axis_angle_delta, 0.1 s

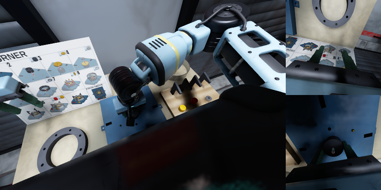R 358 -43 35, 0 0 -100, 1 100 0, 57. L 475 304 134, 0 1 -100, 0 100 1, 60. Base. Head -22 58. Camera 186 -26 448, 49 -20 -85, -37 -93 0

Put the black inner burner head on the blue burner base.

right position: 0.0 0.0 -0.5; gripper: 4.8
left position: 0.0 0.0 0.0
base: 0.0 0.0 0.0
head: 0.1 0.0
